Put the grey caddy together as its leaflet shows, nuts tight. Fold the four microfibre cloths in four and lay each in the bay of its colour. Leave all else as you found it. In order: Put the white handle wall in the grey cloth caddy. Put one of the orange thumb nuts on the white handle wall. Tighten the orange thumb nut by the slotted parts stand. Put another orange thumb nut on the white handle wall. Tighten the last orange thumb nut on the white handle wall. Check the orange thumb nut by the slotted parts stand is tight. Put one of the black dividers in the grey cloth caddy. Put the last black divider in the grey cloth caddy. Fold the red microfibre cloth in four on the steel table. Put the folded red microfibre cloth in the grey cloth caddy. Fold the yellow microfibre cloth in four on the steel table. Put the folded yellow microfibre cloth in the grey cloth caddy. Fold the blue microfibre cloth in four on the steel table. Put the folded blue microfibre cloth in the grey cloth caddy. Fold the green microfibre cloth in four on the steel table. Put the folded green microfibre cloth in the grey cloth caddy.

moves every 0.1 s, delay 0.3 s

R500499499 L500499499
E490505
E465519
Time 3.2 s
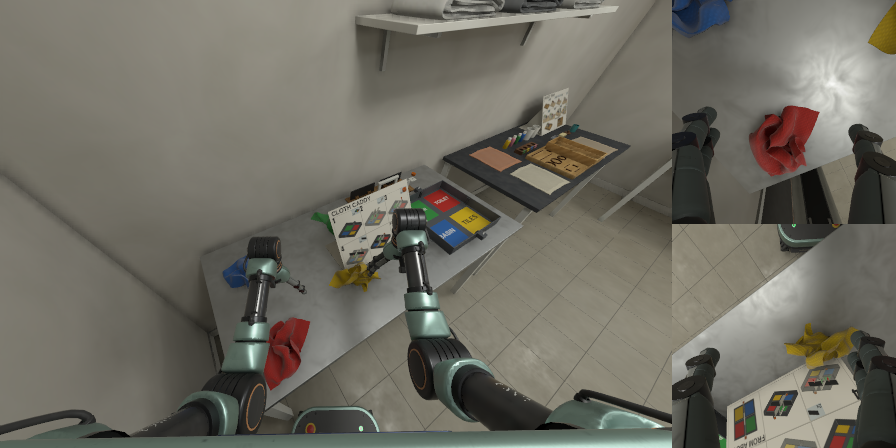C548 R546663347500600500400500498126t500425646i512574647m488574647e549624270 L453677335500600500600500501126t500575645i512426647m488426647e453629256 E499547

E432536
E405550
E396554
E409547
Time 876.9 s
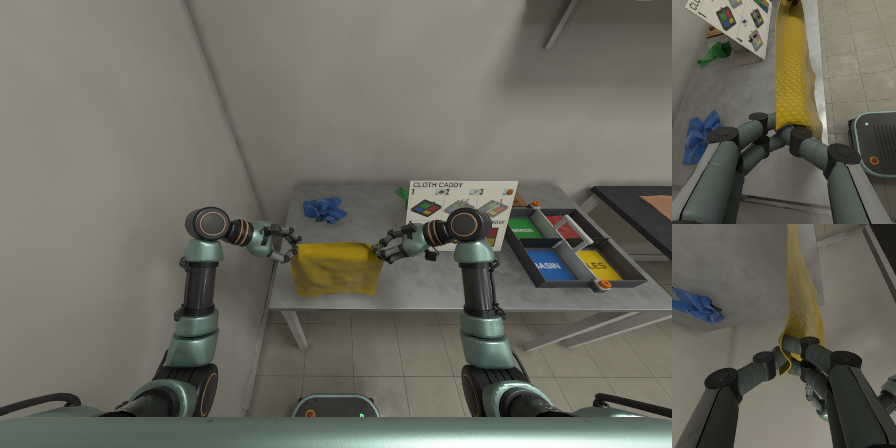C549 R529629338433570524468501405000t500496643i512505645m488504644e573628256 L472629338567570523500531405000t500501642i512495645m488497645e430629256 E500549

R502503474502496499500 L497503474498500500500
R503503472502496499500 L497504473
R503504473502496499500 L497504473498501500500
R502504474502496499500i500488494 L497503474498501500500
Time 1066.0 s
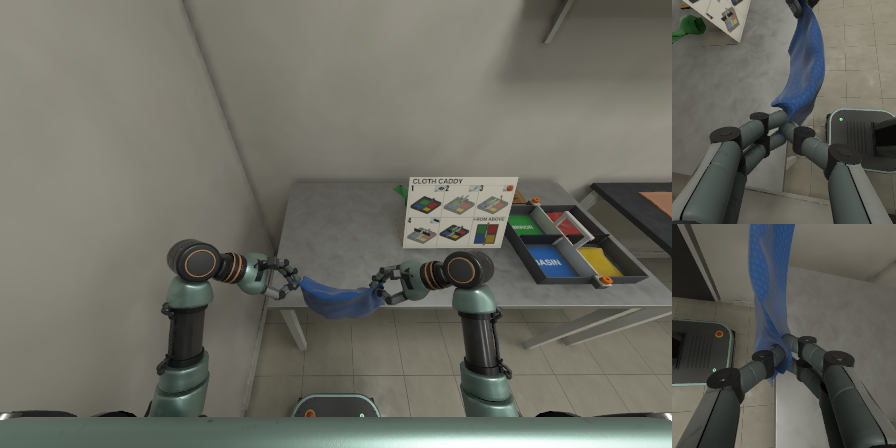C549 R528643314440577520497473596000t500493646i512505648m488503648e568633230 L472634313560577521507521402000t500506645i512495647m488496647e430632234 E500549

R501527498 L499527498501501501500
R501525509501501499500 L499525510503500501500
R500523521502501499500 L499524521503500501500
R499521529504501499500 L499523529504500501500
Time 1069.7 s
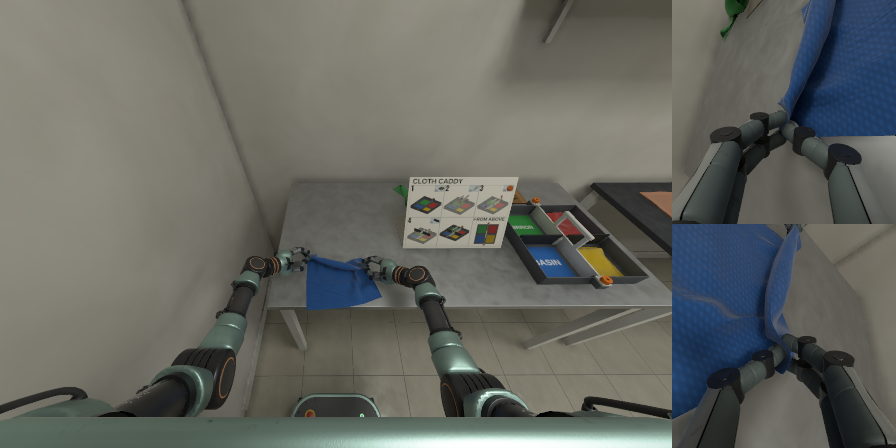C549 R528689361438555556500429570000t500493646i512505648m488503648e563631252 L470689370561555557505570428000t500506645i512495646m488496647e437627263 E500549

R496500484497502502500 L500500495501502502500
R497500484497502502500 L500500495501502502500
R497500484497502502500 L500500495502502502500
R497500484496502503500 L499500495501502502500
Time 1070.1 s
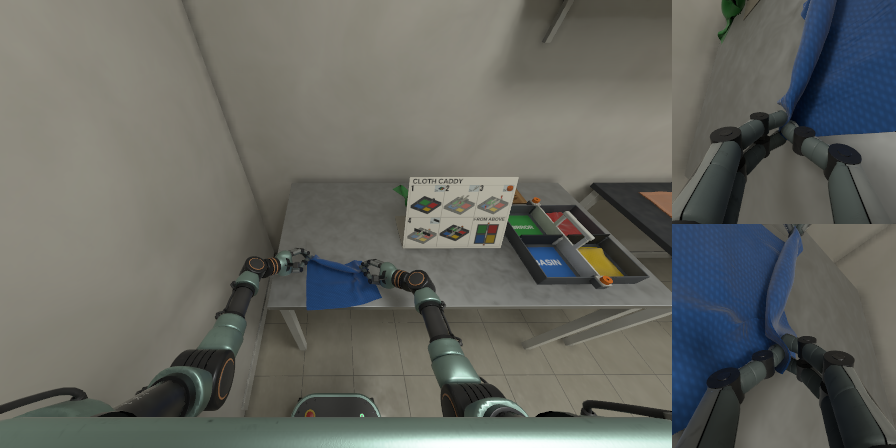C549 R527690356438556556503431572000t500493646i512505648m488503648e562632248 L470690369561556556502570429000t500506645i512495646m488496647e437627262 E500549

R497500487497502502500 L500500496501502502500
R498500490498502501500 L500499497
R499499494499501501500
hold
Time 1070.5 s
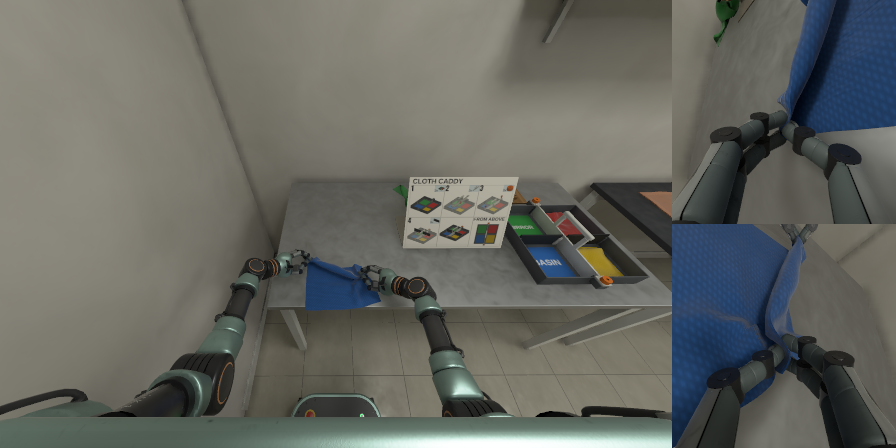C549 R526690349438556555508435576000t500493646i512505648m488503648e561633241 L470690367561557555498571430000t500506645i512495646m488496647e436628261 E500549

R500499499
hold
hold
hold
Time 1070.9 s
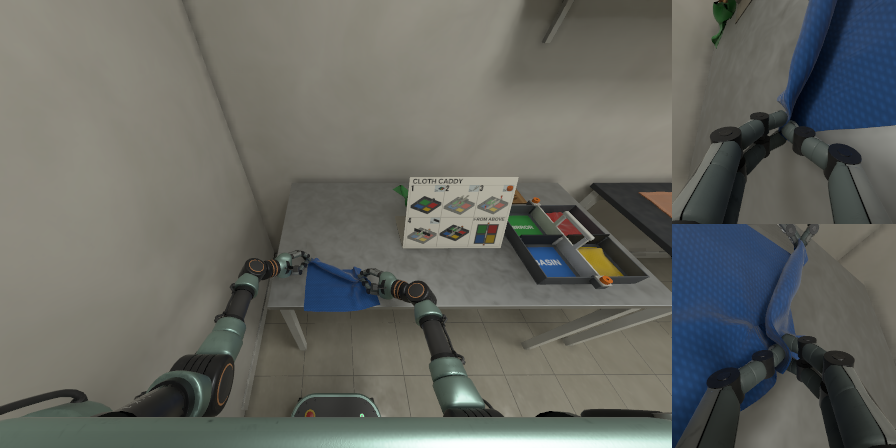C549 R525690348438557555509436576000t500493646i512505648m488503648e561633240 L470690367561557555496572430000t500506645i512495646m488496647e437628260 E500549

L499499498
hold
hold
L500498499
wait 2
R500498499t500521488i500482490m500483491 Lt500480489i500514493m500516492
Rt500513493i500489494m500491495 L500498499t500489494i500507496m500508495
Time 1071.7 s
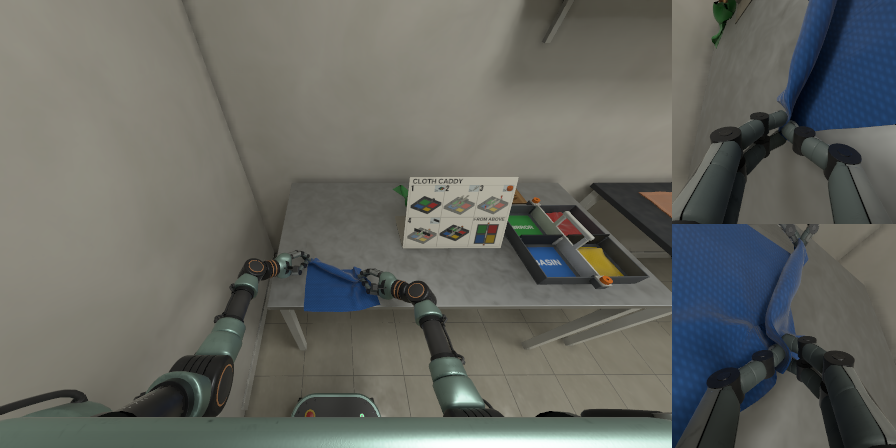C549 R525690348438557555509436576000t500493646i512505648m488503648e561633240 L470690367561557555496572430000t500506645i512495646m488496647e436628260 E500549

R500498499t500497498i500505498m500507498 L500497499t500504499i500494500m500494499
R500498499t500500499i500502499m500504499 Lt500503500i500496500m500496499
Rt500491500i500511499m500513500 L500498499t500513500i500487500m500487499
R500498499t500488500i500513499m500514500 L500498499m500489500
R500498499t500491500i500509500m500511500 Lt500508500i500493500m500492500
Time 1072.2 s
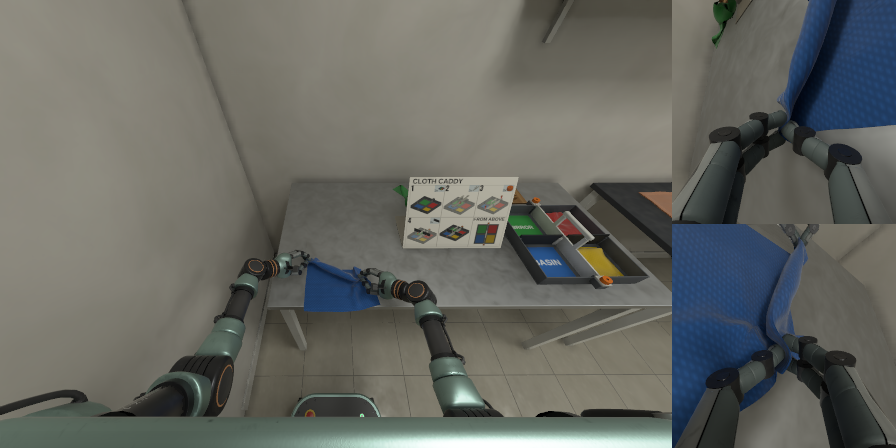C549 R525690348438557555509436576000t500492646i512506647m488504647e561633240 L470690366561557555496572430000t500507645i512494646m488495647e436628260 E500549

Rt500496500m500504500
hold
hold
R507496497500498498500t500498500i500502500m500502500 L494497497497499499500t500503500i500497500m500497500
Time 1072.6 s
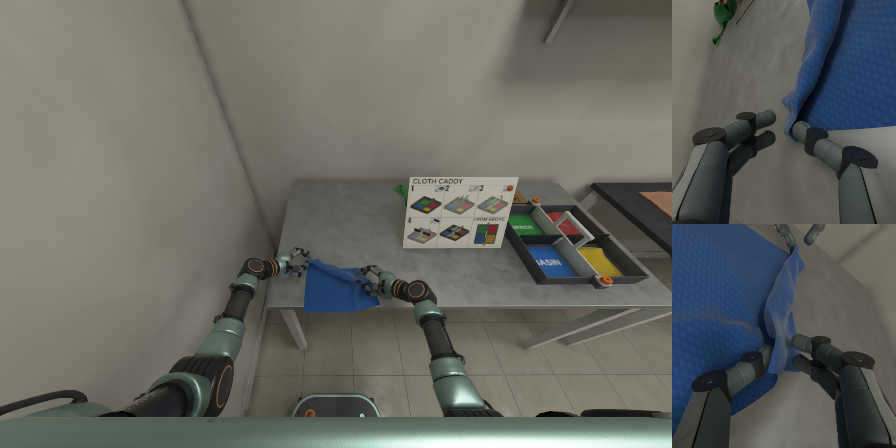C549 R525689348438557555509436576019t500481645i512517646m488518646e561633239 L470689366561557555496572430018t500518645i512483646m488483646e436628259 E500549

R515493496500495496500t500496500i500504500m500504500 L488494494494499498500t500505500i500495500m500495500
R518489495498494495500t500495500i500505500m500505500 L484490491491498498500t500505500i500494500m500495500
R516486495495496496500 L486487490489498499500t500504500m500496500
R511482495492498497500t500497500i500503500m500503500 L490483489488498500500i500497500m500497500
R507481495490499498500 L494481488488499500500
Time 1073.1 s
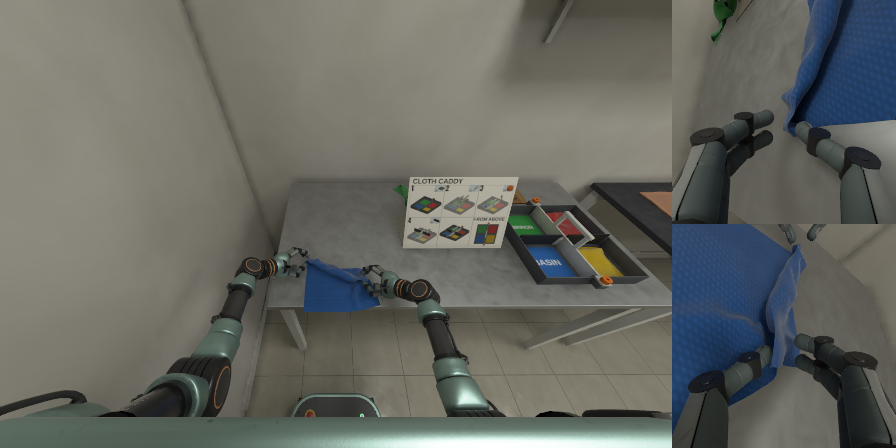C549 R529688347438559552504436577024t500479646i512520647m488520647e565633239 L467688365561559553498568426025t500522645i512480646m488480646e434629258 E500549

R504483496491500499500 L497483489490500500500
R503487497493501499500 L498487492493500501500
R502493498496500500500 L499492496496500501500
R501497499498500500500
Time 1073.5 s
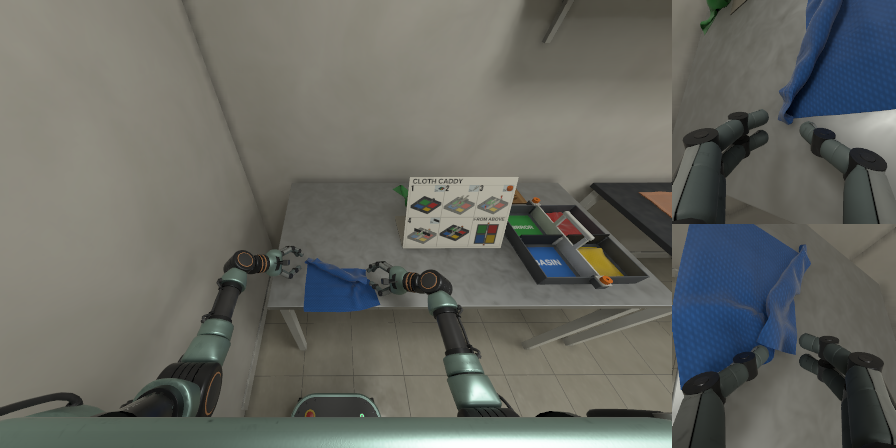C549 R533681345439567543499445584031t500475646i512523647m488523647e568632241 L463682361560567544501554416031t500525645i512476646m488476646e431629257 E500549

R500499499
L500499499
L501499498
R500501498498500500500 L504501492499500500500
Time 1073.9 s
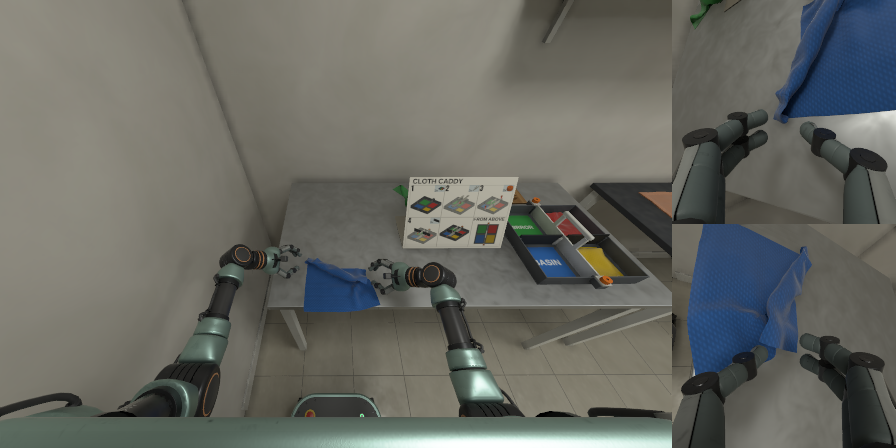C549 R534679344440569540499450587031t500475646i512524647m488524647e568632242 L462680359560569540500550413031t500525645i512476646m488476646e431629257 E500549

R500504496497500500500 L509503486497500500500
R500506495495500500500 L513504480496499500500
R500508494494500499500 L515505477496499500500
R500508495494501499500 L517506474495500500500
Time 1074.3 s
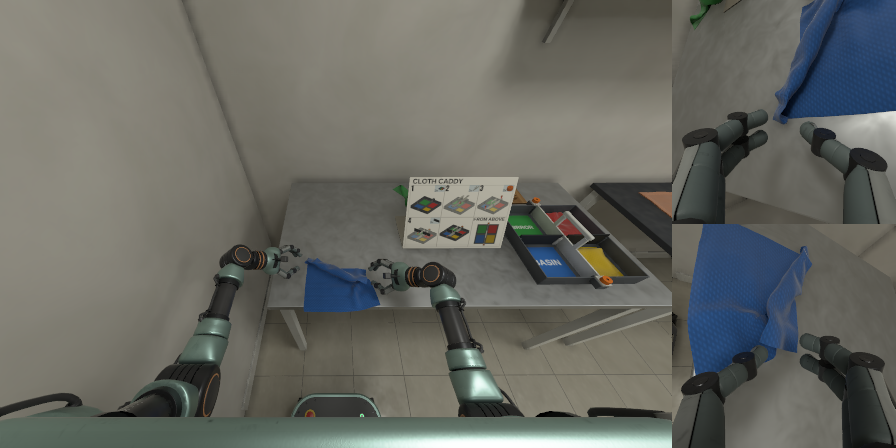C549 R534680344440570538499451587031t500475646i512524647m488524647e568632242 L463680357560570539500549413031t500525645i512476646m488476646e432630255 E500549

R499508494494501499500 L516506474495500500500
R499510495495500500500 L516506474495500500500
R500513497497500500500 L515507476495500501500
R500516498 L512513483496500500500
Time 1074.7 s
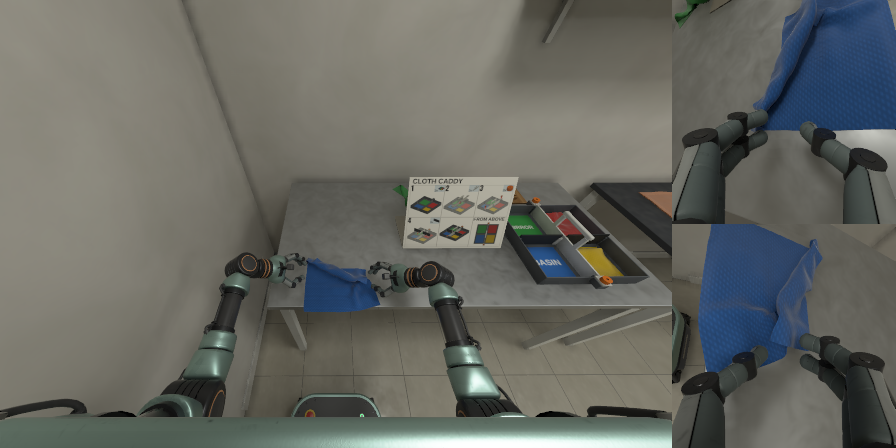C549 R534683342441573533500458591031t500475646i512524647m488524647e567632243 L470683348559572535501543410031t500525645i512476646m488476646e437632247 E500549

R500516499 L507519491498500500500
R499514499 L502521495
R499511499 L500518498
R499506499 L499510499
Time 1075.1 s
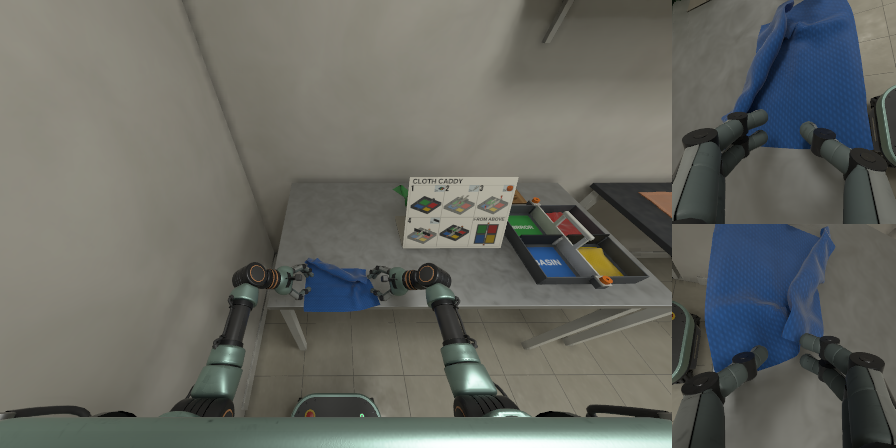C549 R533689341441575530500462593031t500475646i512524647m488524647e566632245 L475687340559574531501538408031t500525645i512476646m488476646e440632243 E500549

hold
Lt500502501
Rt500498501
R500501499t500497501
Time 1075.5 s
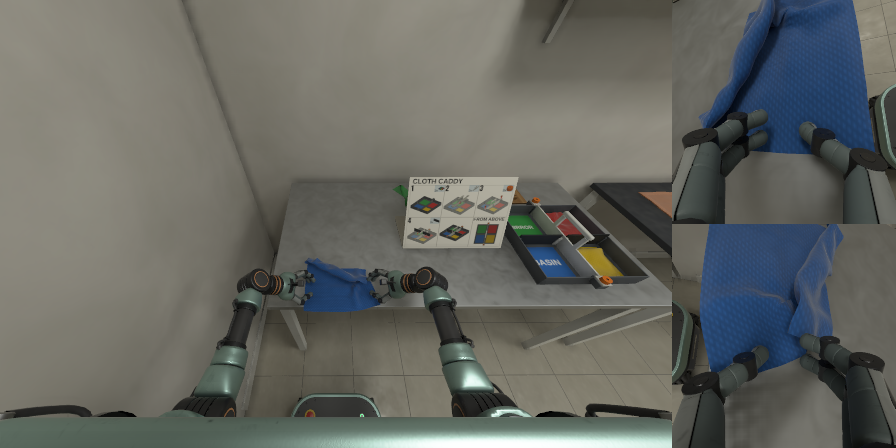C549 R533693341441574530500462592030t500476645i512524647m488524647e566632246 L475693340559574531501538407030t500523645i512476646m488476646e441632244 E500549

R499501495 L498501499t500504501
R498502491 L497501498
R497502487499500499500t500496501 L495502497t500505501
R496502486 L495502496500500501500
R496502486t500494501 L495502496t500505502
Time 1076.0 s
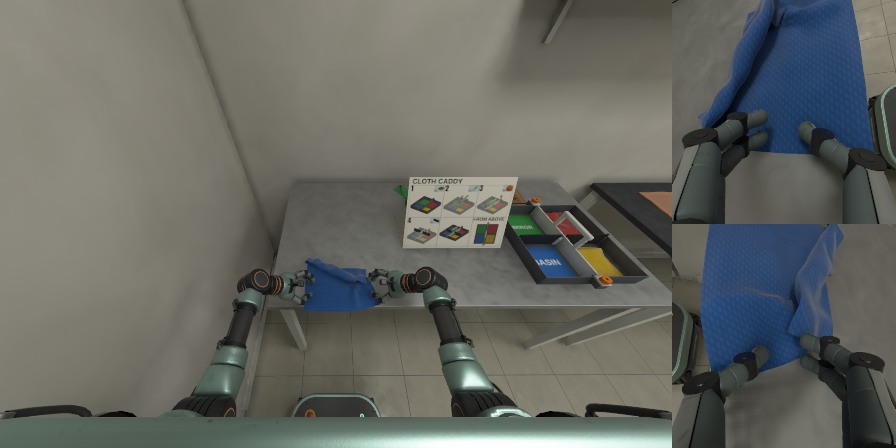C549 R533693340441575530500462592029t500477645i512524647m488524647e566632244 L475693340559574531501538407030t500523645i512476646m488476646e440632244 E500549

R497502487 L495502496t500506502
R498502491t500493502
Rt500493502 L498503497t500507502
Rt500492502
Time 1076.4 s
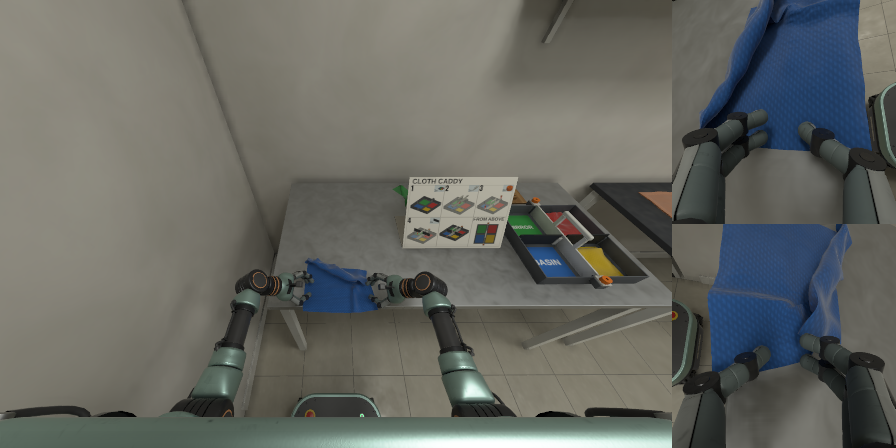C549 R532693337441575530500463593029t500478645i512524647m488524647e565633241 L474693339559575531501538407030t500523645i512476646m488476646e440632243 E500549

Lt500508502
Rt500492502
Rt500491502 L499503496t500509502
L499503492
L499503491t500510502
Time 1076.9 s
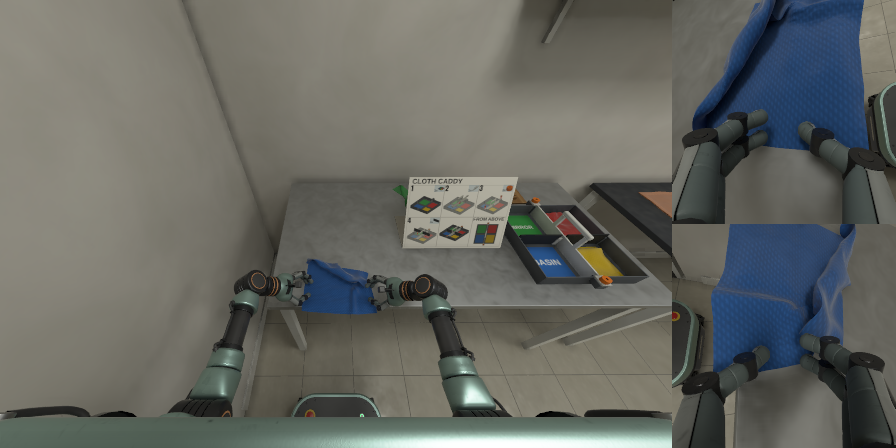C549 R531693335441575530500463593030t500477645i512524647m488524647e565633240 L473693339559575531501538407030t500523645i512476646m488476646e439633243 E500549

Rt500491502
Rt500490502 Lt500511502
L499504497
Rt500490503
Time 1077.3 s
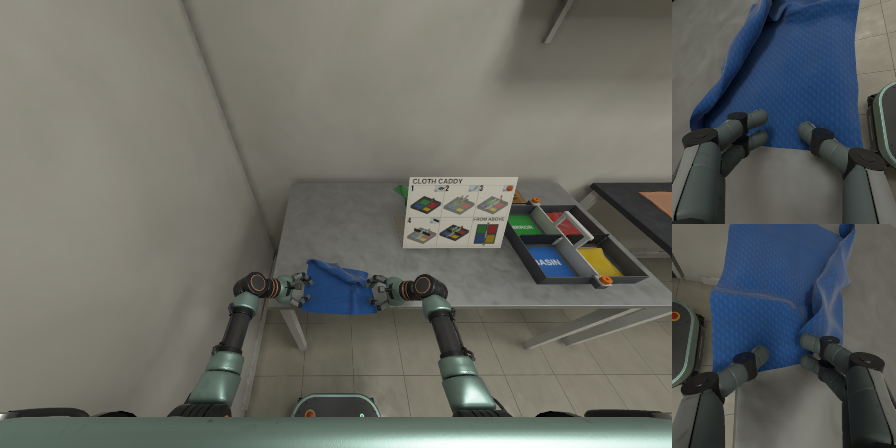C549 R531693335441575530500463593030t500476645i512524647m488524647e565633240 L473693337559575531501538408030t500523645i512476646m488476646e439633241 E500549

R500500497t500485502i500505500m500505500 L498501496t500517502i500495500m500495500
R502491495t500484502 L497491495t500518502
R505483492501500500500t500485501 L494483492501500500500t500518501
R509485487508499500500t500493500 L491486486507500500500t500511500
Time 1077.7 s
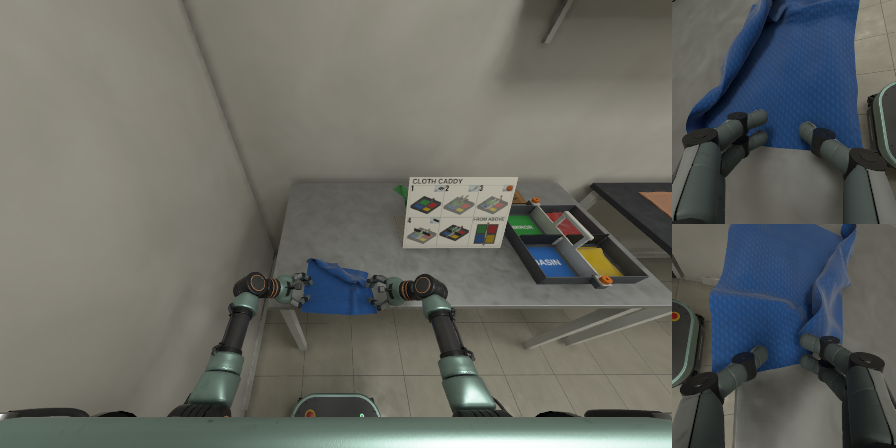C549 R531692335441575530500463593034t500474646i512524647m488524647e565633240 L473693337559575531501538407033t500525645i512475646m488475646e439633241 E500549

R513493482513498501500t500505499i500501500m500501500 L487493479513501499500t500495499
R515499478516498502500t500509499 L486499475516502499500t500489499
R515500480517499502500t500509499 L485499476516502499500
R515501480517499502500 L486501477517502498500
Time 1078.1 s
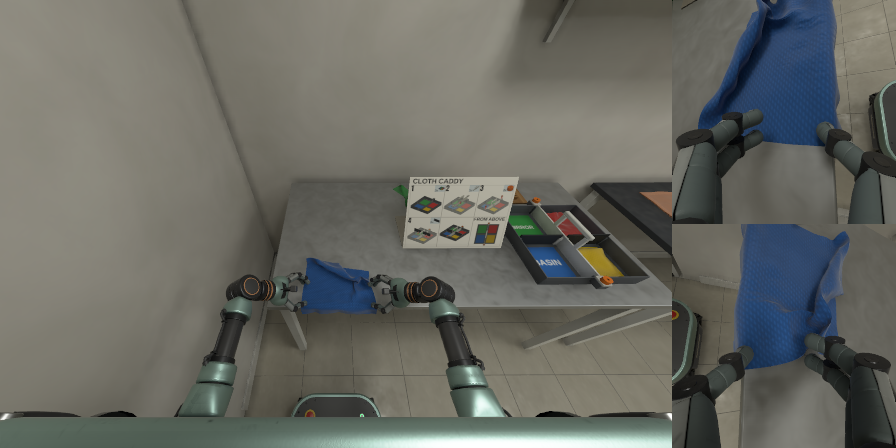C549 R535688330441572536498455589050t500461646i512528647m488529647e569632230 L470688332559572537500545411053t500541646i512471646m488471646e436633231 E500549

R515501482516498502500 L486501478517502498500t500497500
R514502481516498501500 L486501478516501498500
R513503481516499501500 L487502479516501499500
R509507482517499502500 L491507480516501499500
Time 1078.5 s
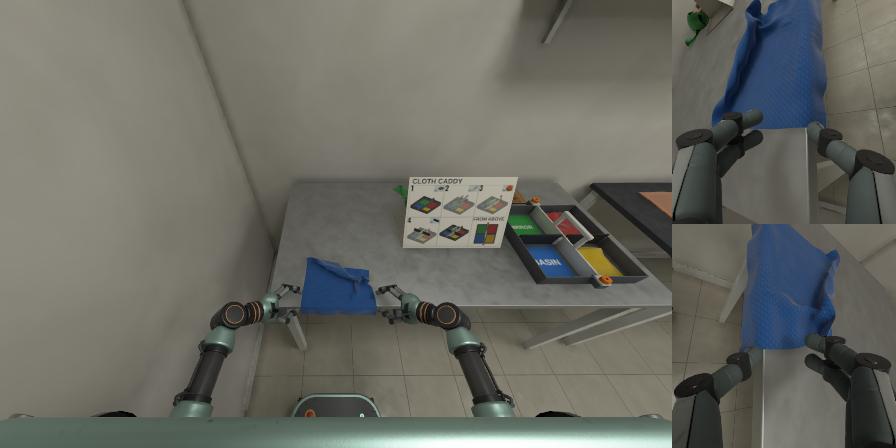C549 R541688323438560550498435576042t500470646i512529647m488529647e577630218 L464688323562560551499565424043t500531645i512471646m488471646e428631217 E500549

R504512484517498502500 L496512483516502499500
R500516485517498502500 L499516485516502499500
R499516487516498501500 L501517486517501498500
R499517486516499501500 L502517486517501498500
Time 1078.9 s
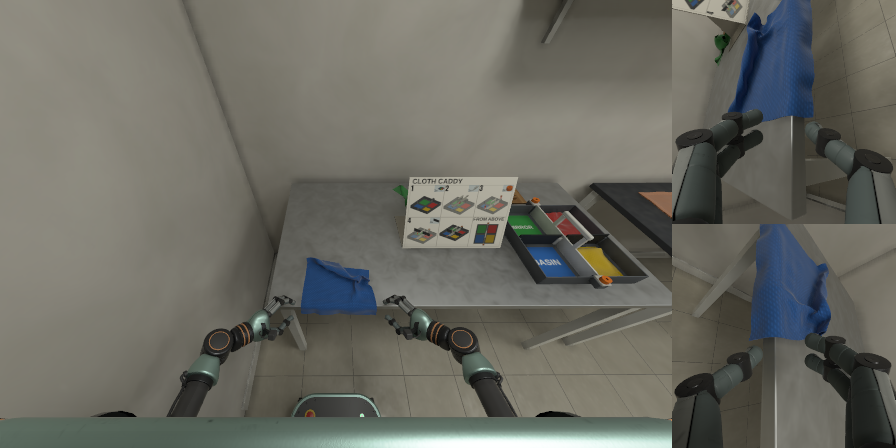C549 R545691317435546561498420559042t500470646i512529647m488529647e581627211 L460691316564547561499580440042t500530646i512471646m488471646e424628209 E500549

R499516487516499501500 L502515487516501499500
R499513489514499501500 L501513489513502500500
R499509493510499501500 L500510492510501500500
R499505496505499500500
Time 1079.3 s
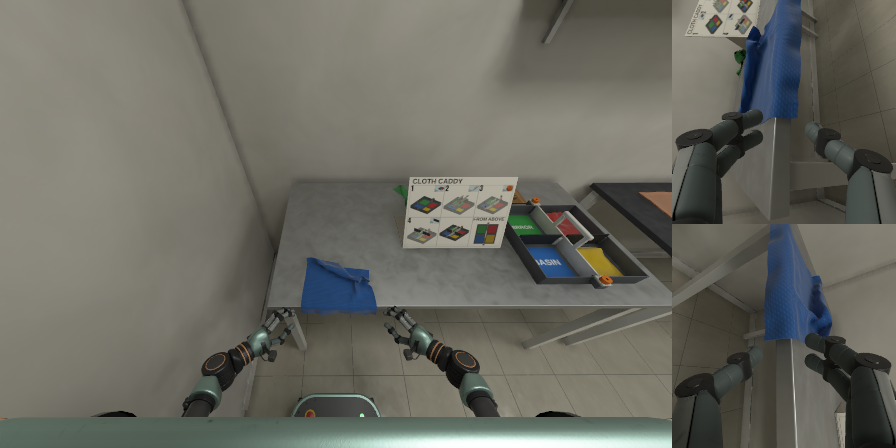C549 R544697312434533567499410543042t500470646i512529647m488529647e578627210 L461697311565532568500590457042t500530646i512471646m488471646e426628209 E500549

L500501499502500500500
R500499500501500500500
R500499499
R500499499500500500500
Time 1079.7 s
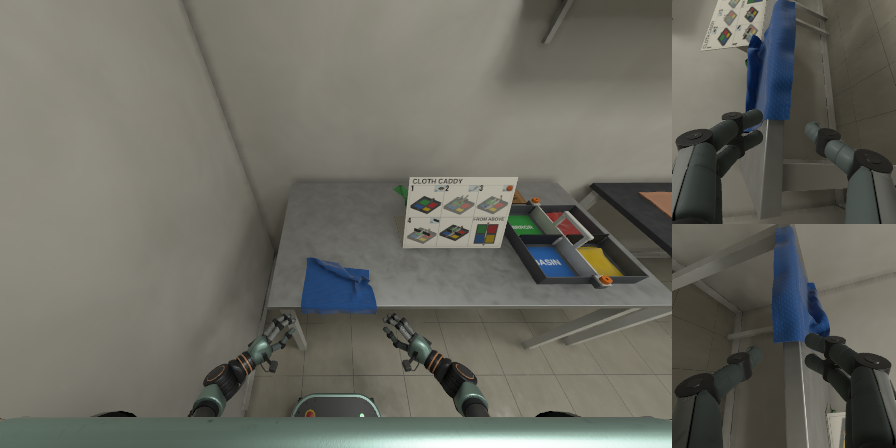C549 R544700309433524570499405532042t500470646i512529647m488529647e576629213 L461700308566524571500595468042t500530646i512471646m488471646e427629211 E500549

hold
hold
hold
hold
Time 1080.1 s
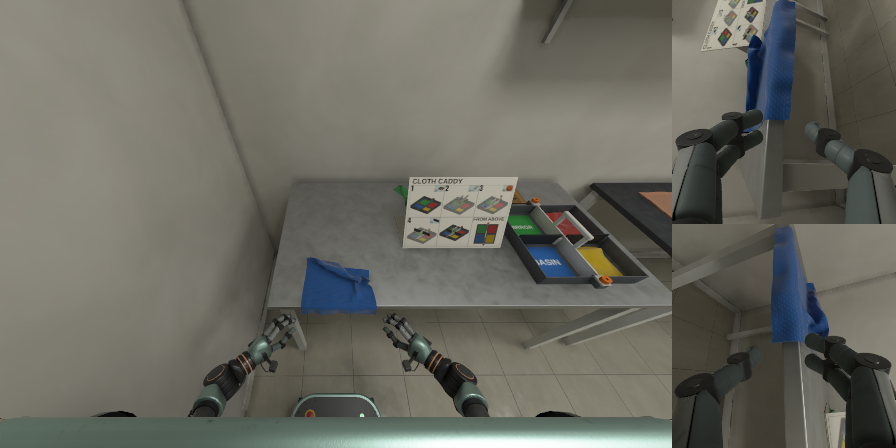C549 R544700309433524570499405531042t500470646i512529647m488529647e576629213 L461700309566524571500595468042t500530646i512471646m488471646e427629212 E500549

hold
L500500500
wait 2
R499500501i500501500m500501500 L501500501t500501500i500499500m500499500
R497502508t500498500i500503500m500503500 L503501508t500503500i500497500m500497500
R493504517 L505503516501500499500
R492505522t500498500 L505505522t500502500
R491505523 L505505523
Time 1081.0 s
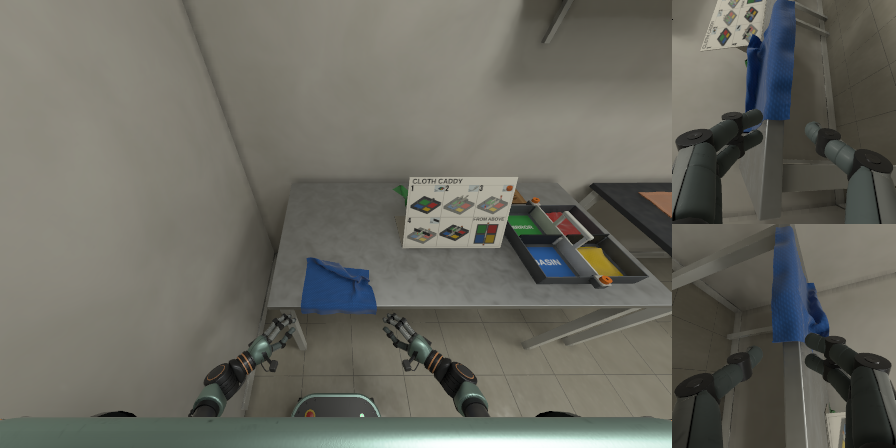C549 R544700310433524570499405531042t500470646i512529647m488529647e576629214 L461700309566524571500595468042t500530646i512471646m488471646e428629212 E500549

R490504521500500501500 L507504521
R488503519 L510502520501500500500
R487501518 L513501518
R486499516 L514499516
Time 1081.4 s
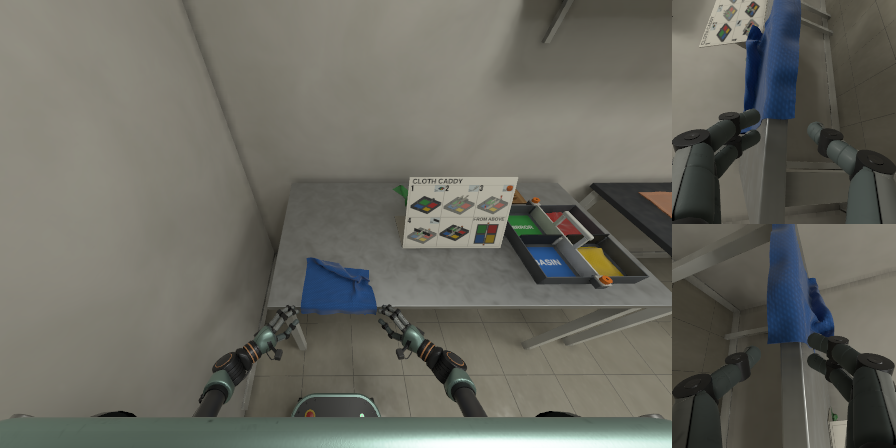C549 R540702318433523570500405531046t500468646i512531647m488531647e573631221 L463702317566523571501595469047t500532646i512469646m488468646e430631220 E500549

R488495510 L511495510
R492493502 L507492503
R496490495 L503490494
R499489490t500501500i500499500m500499500 L502489490t500499500
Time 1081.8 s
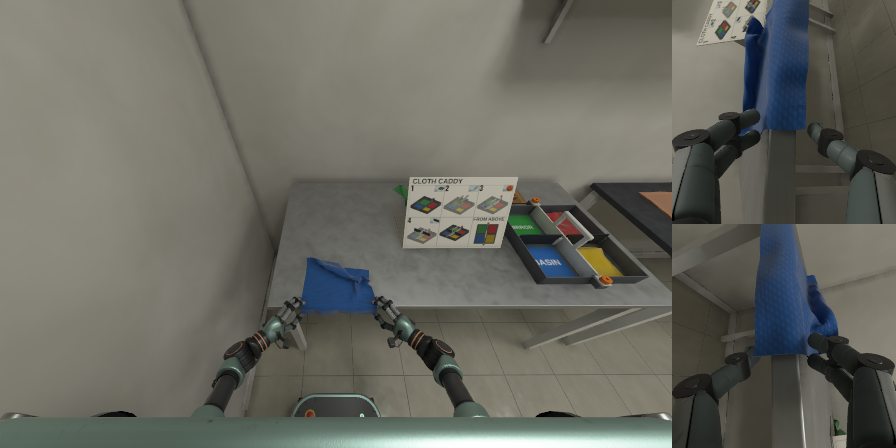C549 R535702326432523570500405531047t500468646i512531647m488531647e569632229 L469702325566522571501595470047t500533646i512469646m488468646e434633227 E500549

R500488491 L500489491t500496499i500503500m500503500
R500488495 L500488495t500498500
R500488497t500506499i500495499m500496499 L500488497t500494499i500505500m500504500
R500489498t500501500i500499500m500499500 L500489497t500500501i500501500m500501500
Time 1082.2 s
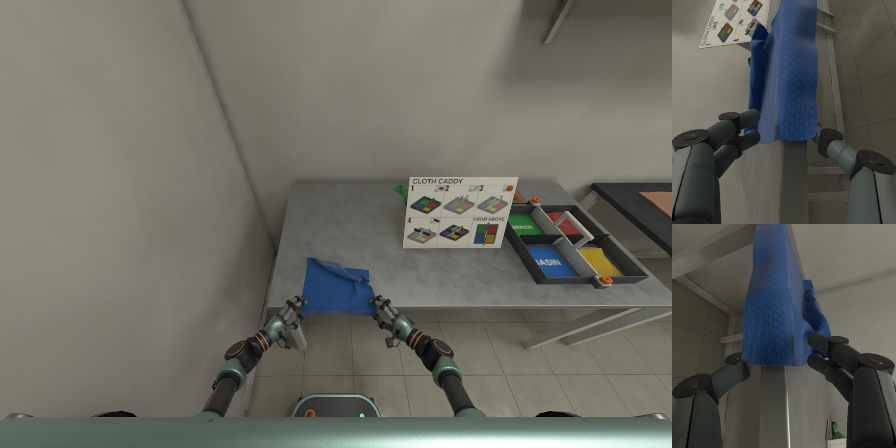C549 R534698324432523570500405531046t500468646i512531647m488531647e569632224 L470698323566522571500595470046t500532645i512469646m488469646e434632222 E500549

R500492498t500507499i500495499m500495499 L499492498t500501500
Rt500499500i500501500m500500501
Rt500498500 Lt500501500
hold
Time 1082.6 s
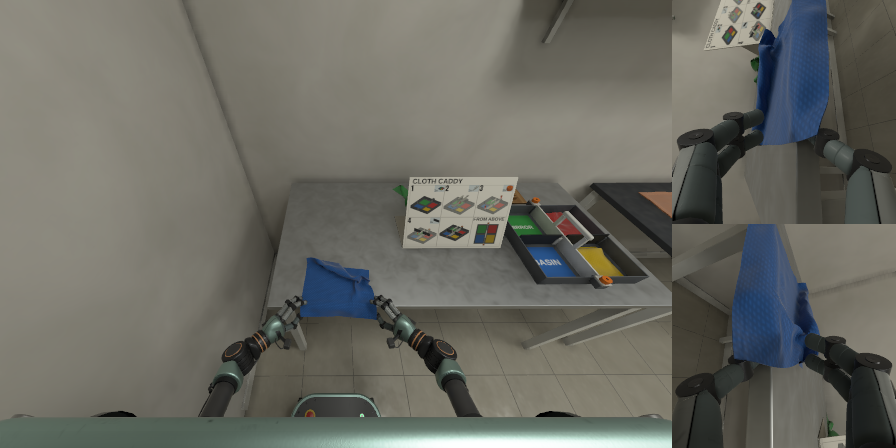C549 R534694323432523570500405531040t500472645i512528646m488529646e569631220 L470694322566523571500595470040t500529645i512472646m488472646e433631218 E500549

hold
hold
R500500498t500502500i500499500m500497499 L500500499t500498500i500501500m500501500
R500500496t500508498i500494499m500493498 L500501498t500492498i500506499m500505499
R500501495t500504500i500496500m500495499 Lt500495500i500505500m500504500
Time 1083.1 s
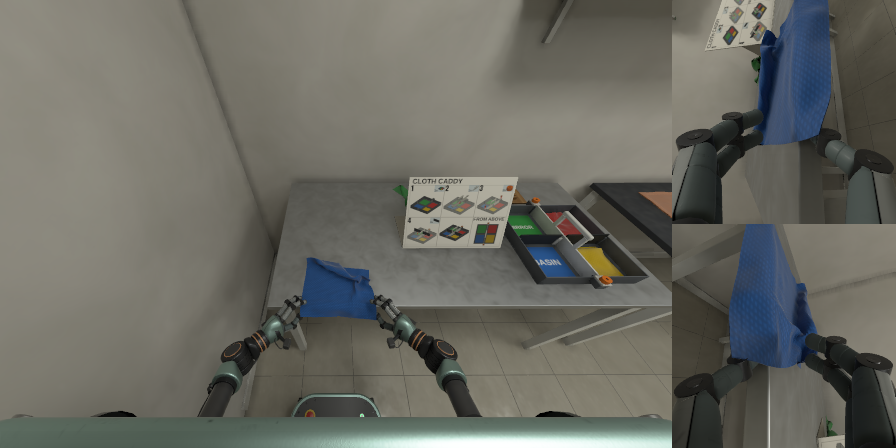C549 R534694323432523570500405531042t500470645i512529646m488529647e569631219 L470694322566522571501595470042t500530645i512471646m488471646e433631218 E500549

R500501496t500504500i500496500m500496500 L500500498t500496500m500504500
R500501496t500502501i500497501m500497501 L500500497t500497501i500504501m500503501
R500500496t500503501i500496501m500497501 L500501497t500496501i500504501m500504501
R500500496t500503500i500496500m500496500 Lt500496500i500505500m500504500
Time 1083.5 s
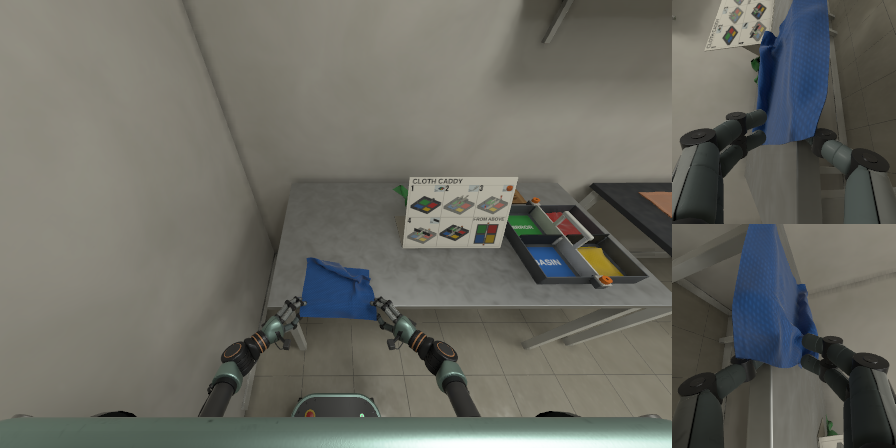C549 R534695321432523570500405531032t500475645i512525646m488524646e569631219 L470695322566522571501595470032t500525645i512476646m488475646e433632218 E500549

R500500496t500504500i500495500m500495500 L500500498t500495500i500506500m500505500
R500501496t500505500i500495500m500495500 L500500498m500505500
R500501496i500495500m500495500 L500501497t500495499i500504499m500504499
R500500495t500504500i500495500m500496500 Lt500497500i500503500m500503500
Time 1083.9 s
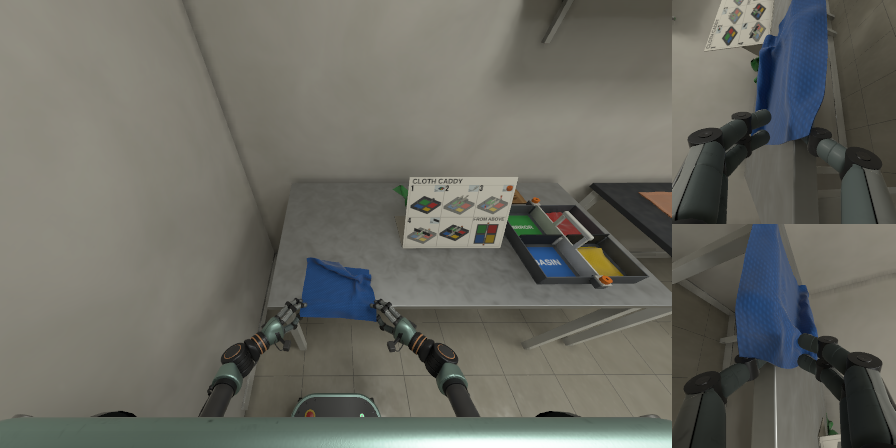C549 R534695320432523570500405531025t500478645i512521647m488520647e569631218 L470695321566522571501595470023t500520645i512481647m488479647e434631218 E500549

R500500496t500503499i500497499m500497499 L500501498t500496499i500504499m500503499
Rt500509497i500493498m500493498 Lt500489496i500509497m500509497
R500500499t500502499i500498499m500498499 Lt500499500i500501500m500501500
Rt500508497i500493498m500493498 L500499499t500493497i500505498m500505498
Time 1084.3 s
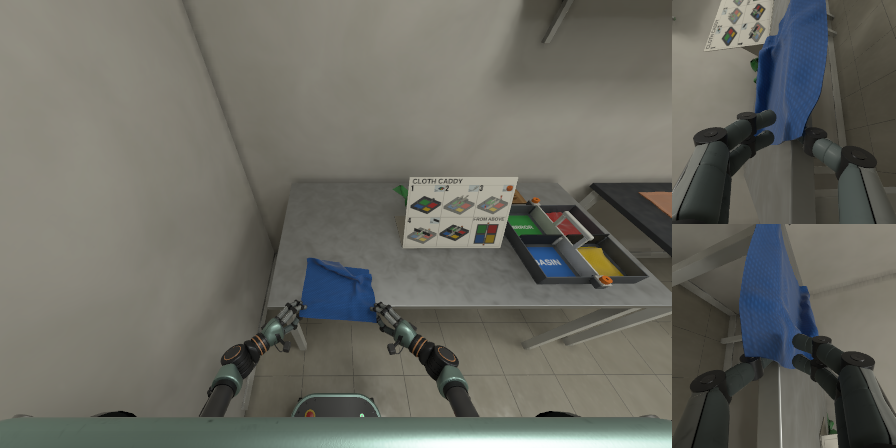C549 R534696319432523570500405531015t500483645i512516647m488515647e569631217 L470695320566522571501595470015t500516645i512485646m488483646e433631218 E500549

Rt500499501i500500501m500500501 Lt500505503i500496502m500498502
Rt500496502i500502501m500502501 Lt500503502i500499501
Rt500499503i500499502m500499502 Lt500500503i500501502m500501502
Ri500497501m500497501 Lt500497501i500504501m500504501
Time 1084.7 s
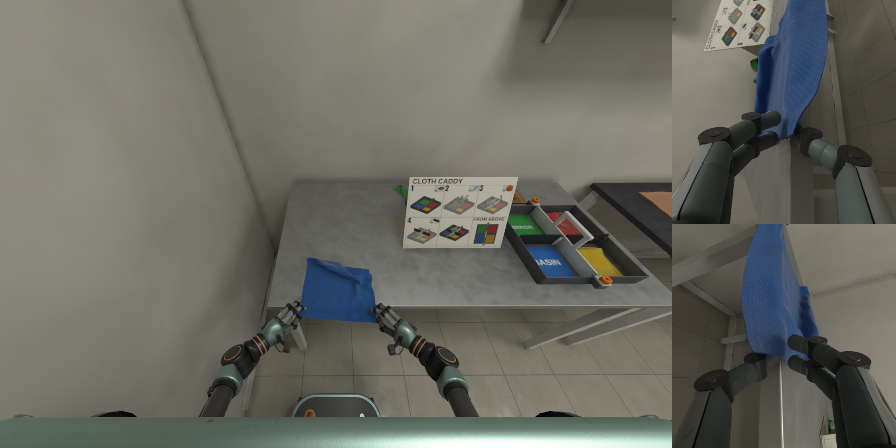C549 R534696318432523570500405531003t500490643i512510645m488510645e569631217 L470696320566522571501595470004t500510643i512490645m488488645e434631218 E500549

Rt500504500 Lt500495500i500505500m500505500
Rt500505500i500494500m500495500 Lt500494500i500506500m500506500
Rt500505500i500494500m500495500 Lt500494500i500506500m500506500
Rt500505500i500494500m500494500 Lt500494499i500506499m500506499
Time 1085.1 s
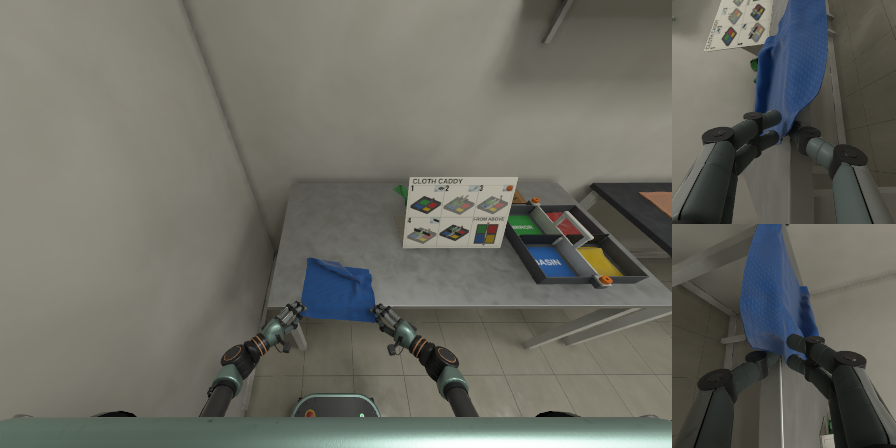C549 R534696318432523570500405531005t500488646i512510647m488509647e569631217 L470696320566522571501595470004t500511646i512490647m488489647e434631218 E500549

Rt500505500i500494500m500494500 Lt500498499i500508499m500508499
Rt500506499 Li500504498m500509498
Rt500503499i500497499m500497499 Lt500494498i500505498m500504498
Rt500510495i500491496m500491496 Lt500486495i500509496m500508496
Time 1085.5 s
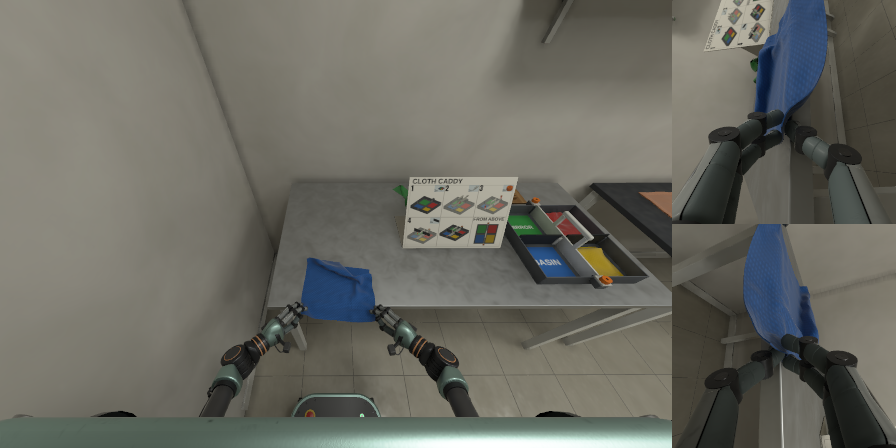C549 R534696318432523570500405531000t500492646i512505648m488505648e569631217 L470696320566522571501595470000t500509647i512492648m488491648e434631218 E500549

Rt500516492i500486493m500486493 Lt500481491i500514493m500512493
Rt500520490i500484492m500484492 Lt500478489i500517492m500516492
hold
Lm500515493
hold
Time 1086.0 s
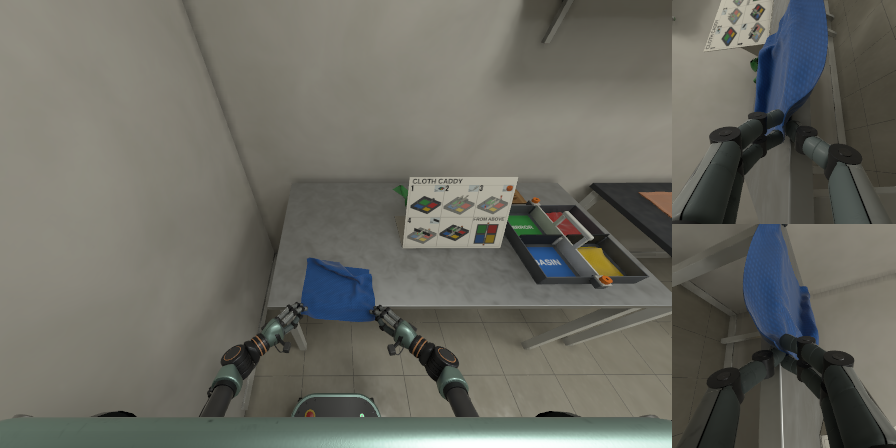C549 R534696318432523570500405531000t500493646i512503648m488501647e569631217 L470696320566522571501595470000t500509647i512492649m488493648e434631218 E500549

hold
hold
hold
hold
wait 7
